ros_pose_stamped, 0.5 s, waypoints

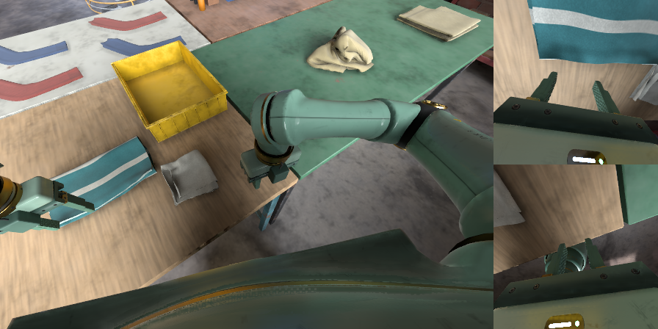R 337 -96 872, -1 3 -100, 22 -98 -4, 35. L 342 351 867, 2 -10 -100, 30 -95 10, 68. Base. Camera 157 -14 1289, 48 -10 -87, -20 -98 0
right_pose: {position: {x: 0.3369, y: -0.0958, z: 0.8720}, orientation: {x: -0.994, y: -0.109, z: 0.004, w: 0.018}}
right_gripper: {position: 0.0353}
left_pose: {position: {x: 0.3416, y: 0.3506, z: 0.8674}, orientation: {x: 0.987, y: 0.150, z: 0.005, w: 0.049}}
left_gripper: {position: 0.0682}
base: {forward: 0.0000, left: 0.0000, turn_left: 0.000}

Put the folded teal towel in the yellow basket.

right_pose: {position: {x: 0.3377, y: -0.0951, z: 0.8717}, orientation: {x: -0.994, y: -0.109, z: 0.005, w: 0.017}}
left_pose: {position: {x: 0.3425, y: 0.3513, z: 0.8666}, orientation: {x: 0.987, y: 0.150, z: 0.004, w: 0.050}}
base: {forward: 0.0415, left: 0.0234, turn_left: 0.035}
